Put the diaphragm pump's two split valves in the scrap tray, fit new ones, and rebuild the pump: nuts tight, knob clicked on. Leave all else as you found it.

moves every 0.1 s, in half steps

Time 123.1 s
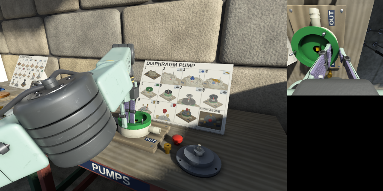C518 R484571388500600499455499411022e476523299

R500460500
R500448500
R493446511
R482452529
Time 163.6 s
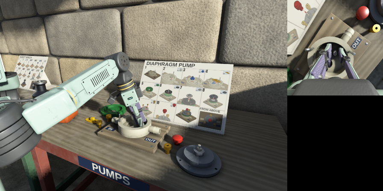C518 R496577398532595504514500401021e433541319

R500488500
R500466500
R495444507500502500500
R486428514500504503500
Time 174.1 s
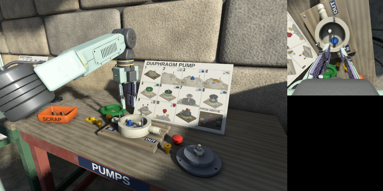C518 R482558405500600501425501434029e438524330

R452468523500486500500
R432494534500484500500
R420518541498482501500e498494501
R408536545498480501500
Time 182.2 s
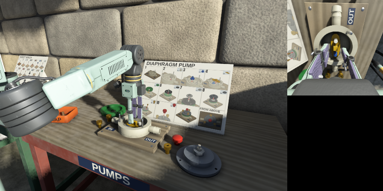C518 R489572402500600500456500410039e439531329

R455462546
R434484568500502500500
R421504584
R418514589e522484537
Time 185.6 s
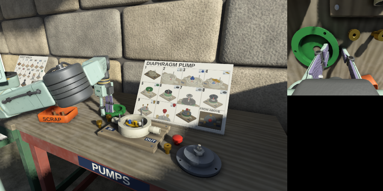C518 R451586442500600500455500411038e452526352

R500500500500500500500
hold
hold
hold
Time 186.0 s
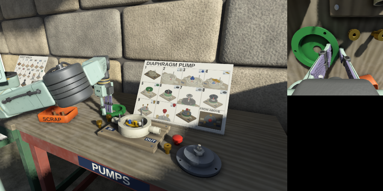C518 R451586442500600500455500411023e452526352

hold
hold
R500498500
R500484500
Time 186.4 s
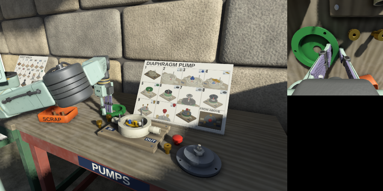C518 R451586442500600500455500411022e452526352

R503464498
R512442483
R522430464
R535436438
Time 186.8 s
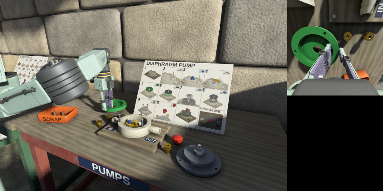C518 R453575439500600500455500411022e450523349

R547448421
R554460413
R555462412
R554466411
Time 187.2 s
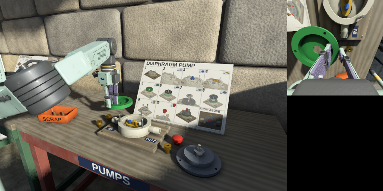C518 R464566422500600500455500411022e442524336

R556466409e462504449
R557470408e460500453
R556472409e452478459
R554478413e455476467
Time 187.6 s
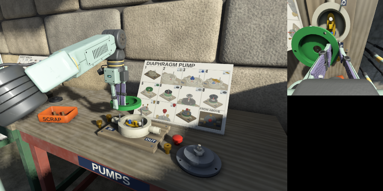C518 R475560403499600500455500411022e434523326

R552486418e468492472
R538504439e483512478
R527516458e489516483
R514520479
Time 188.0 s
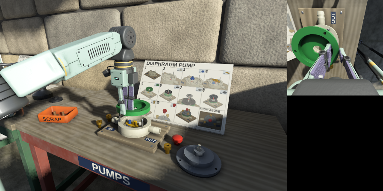C518 R483560389500600500455500411022e429524321

R505514493
R498508501
hold
hold
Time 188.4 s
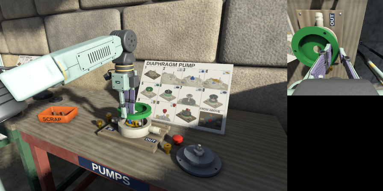C518 R484562388500600500455500411022e429525321

hold
R501500502
R501504502502498499500
R500506500
R500508500
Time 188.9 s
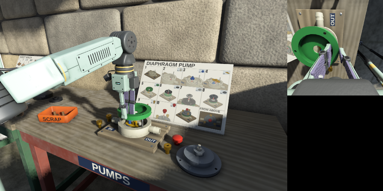C518 R484563388500600500456500410022e429525320

R500510500
R500510500
R500510500
R500510500
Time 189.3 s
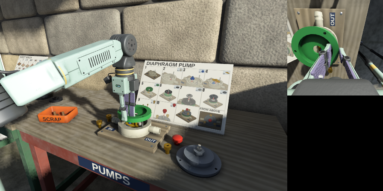C518 R484565388500600500456500410022e429526320

R500510500
R500508500
R500508500
R500510500
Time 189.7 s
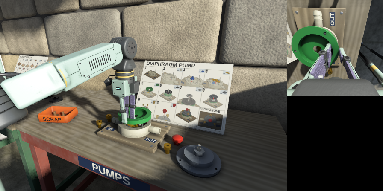C518 R484567388500600500456500410022e429527320

R500510500
R500510500
R500510500
R500510500
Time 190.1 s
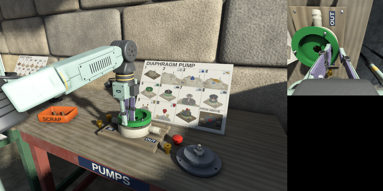C518 R484570388500600500456500410022e429529319

R500510500
R500510500
R500508500
R500508500
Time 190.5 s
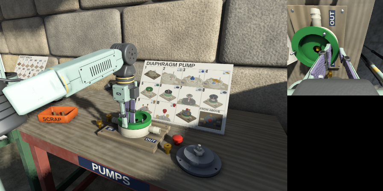C518 R484572388500600500456500410022e429530319

R500506500
R500504500
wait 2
R500502500500500500510
R500502500500500500508
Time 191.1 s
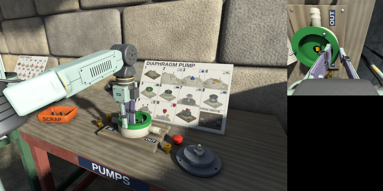C518 R484572388500600500456500410023e429530319

hold
hold
R500494500
R500484500
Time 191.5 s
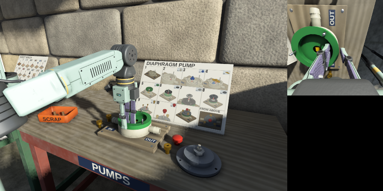C518 R484572388500600500456500410030e429530319

R502466499
R509448495500498500500
R524450488
R542470479500496500500
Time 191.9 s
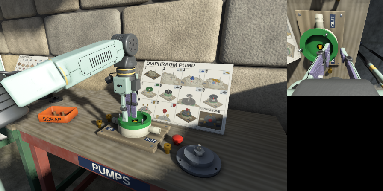C518 R486563387500600500456500410030e429526320

R562490468
R582500458500496500500e516486520
R593502453e518474529
R598500450499496498500e525480534
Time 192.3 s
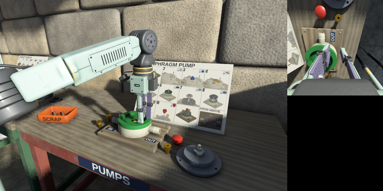C518 R501562379499600501459500409030e433524325

R601502450499496498500e537500540
R601502450499496498500
R601504450
R602502449499496498500
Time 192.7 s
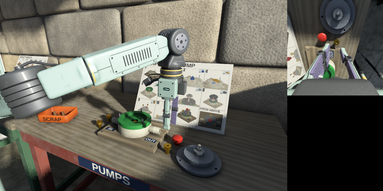C518 R522562368499600501461500408030e442525335

R595506452
R587508456499496496500
R569514465
R545520477498498497500
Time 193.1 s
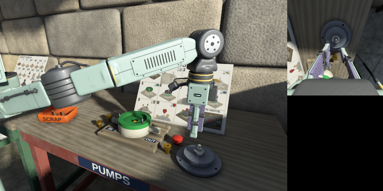C518 R539564359499600501463501407030e453527352

R526520487
hold
hold
hold
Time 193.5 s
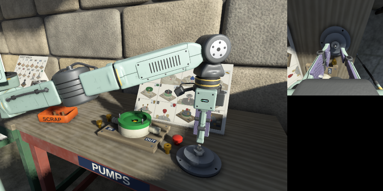C518 R542566358500600500464500407030e455528357

hold
R502520499
R502540499
R502544499
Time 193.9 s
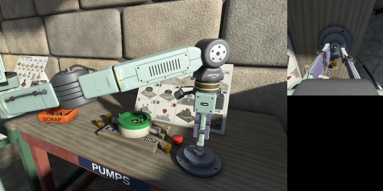C518 R542570357500600500464500407030e454530354

R500534500
R500526500
R500520500
R500512500
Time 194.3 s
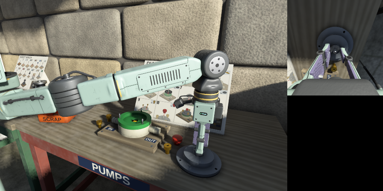C518 R543576358500600500464500407030e454533351

hold
hold
R500500500500498500470
hold
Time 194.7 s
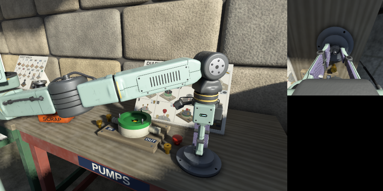C518 R542577358500600500464500407028e454533351

hold
hold
hold
hold
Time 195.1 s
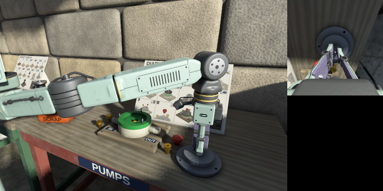C518 R542577358500600500464500407011e454533351

hold
hold
R500496500
R500478500
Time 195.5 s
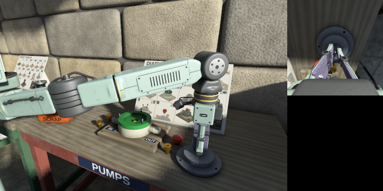C518 R542577358500600500464500407010e454533351

R500452500
R500424500
R497408502
R481410515500502500500
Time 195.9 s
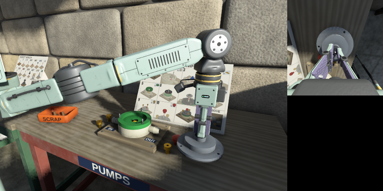C518 R542561358500600500464500407010e455527359

R463424530500504500500
R443448543500504500500
R430466556500504500500
R417480566501504502500
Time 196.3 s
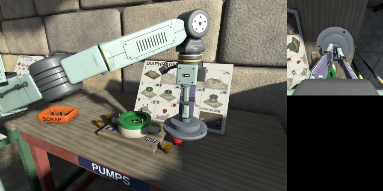C518 R530552368501600499462500408010e448520348

R411482571501504502500
R405482573501504502500
R405482573501504502500
R406482575502504503500e479496473
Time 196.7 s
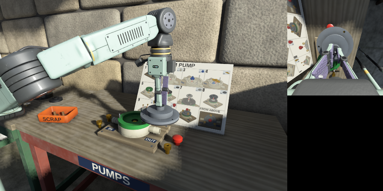C518 R511548383501600499459500409010e440517337

R406482575501504502500e486498483
R411488571501504502500e493504488
R416498567501506502500
R436514551
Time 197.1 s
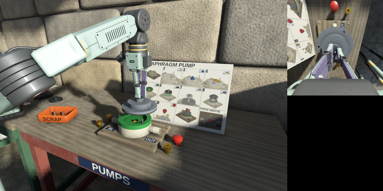C518 R494547398501600499456500410010e438517334

R461530531e494502492
R481532515501502502500e494500492
R494522505e496500495
R497512502
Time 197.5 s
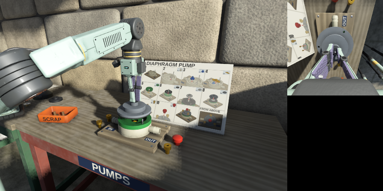C518 R490553400500600500455500411010e436517332

hold
hold
hold
R500500500
R500502500500502500500
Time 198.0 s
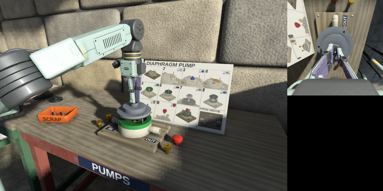C518 R490553401500600500455500411010e437518332

R500506500500504500500
R500508500
R500508500
R500508500
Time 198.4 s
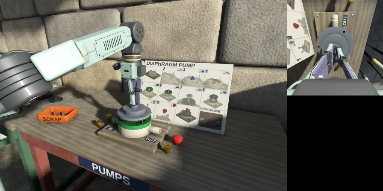C518 R490555401500600500453500412010e437518332

R500510500
R500510500
R500510500
R500508500
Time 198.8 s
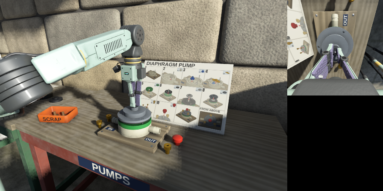C518 R490558401500600500453500412010e437519331

R500508500
R500508500
R499506498
R499502498
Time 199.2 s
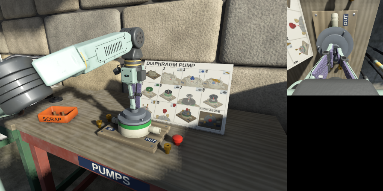C518 R490559401500600500453500412010e437520331

hold
hold
R500502500500500500526
hold
hold
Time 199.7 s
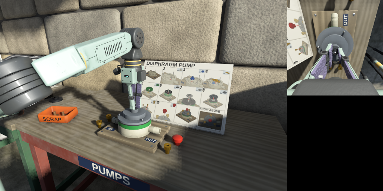C518 R490560401500600500453500412019e437521331

hold
hold
hold
R500494500
